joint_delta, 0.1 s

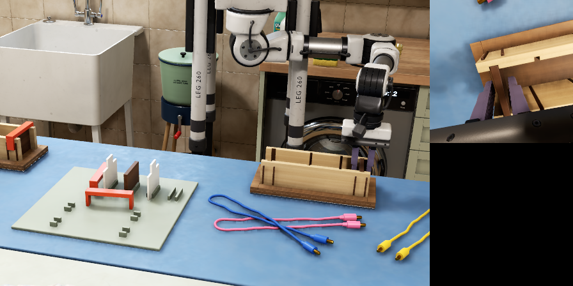R joints -98 89 88 114 90 92 -9, 582 298 69, 0 0 -100, -12 -99 0, 23. Torso joints 661. Base. Camera 1984 64 721, -92 -8 -39, -10 99 2

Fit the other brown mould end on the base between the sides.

R500503493500495506500500 B500500500
